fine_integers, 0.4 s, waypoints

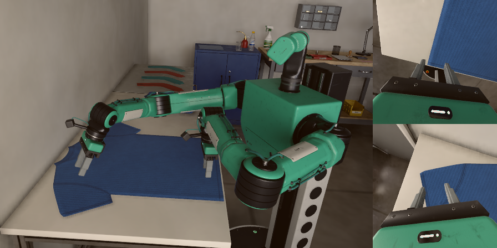R 820 -95 136, 44 6 -90, 12 -99 -1, 51. L 389 33 128, 0 0 -100, -30 -95 0, 50. Base. Camera 844 886 731, -36 -84 -40, -93 37 5
81999,-9518,13604,-30236,-1737,-7070,5099,38918,3308,12782,31020,-4798,31,4999,0,0,0

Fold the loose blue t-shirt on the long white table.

85821,-4550,6953,-29932,-2319,-7524,4199,34241,3816,5568,30758,-6349,24,3999,0,4,2
